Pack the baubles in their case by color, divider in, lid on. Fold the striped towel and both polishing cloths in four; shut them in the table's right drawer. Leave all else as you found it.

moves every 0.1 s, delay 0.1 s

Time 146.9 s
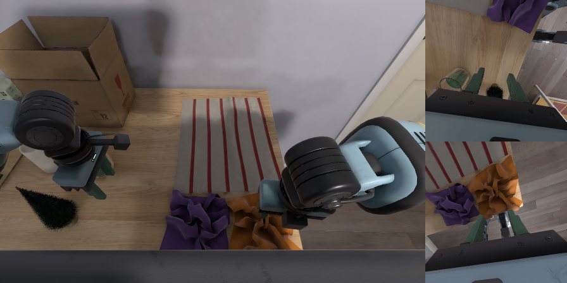C551 R533609288501600509599500488050e609561288 L435609305500600500497500400050e367544272 E500551

B509501499
B510501499
B510502499
B510502500
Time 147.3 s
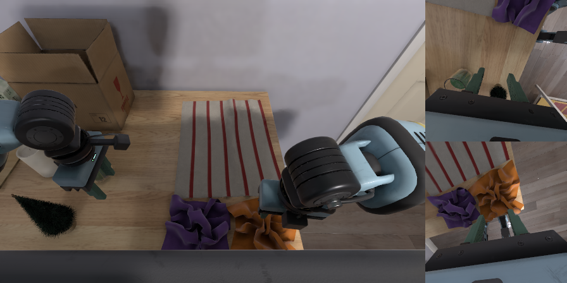C551 R533609288501600509599500488050e609561288 L435609305500600500497500400050e367544273 E500552

B510501500
B510501499
L501500500 B509501499
B508501499
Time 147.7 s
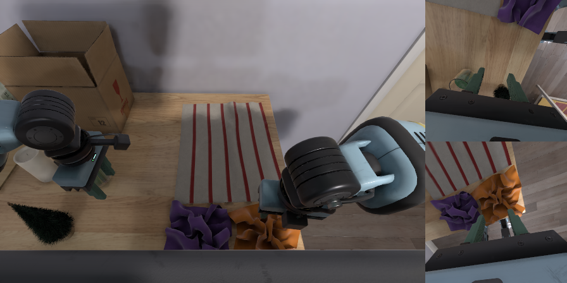C551 R533609288501600509599500488050e609561288 L435609305500600500497500400050e367544272 E500551

B508501500
B507501500
B505501500
B503501499
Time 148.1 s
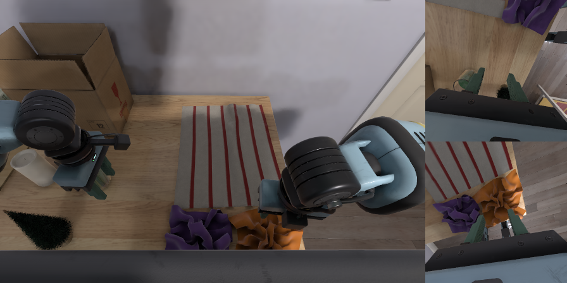C551 R533609288501600509599500488050e609561288 L435609305500600500497500400050e367544272 E500552

B502501500
hold
hold
hold
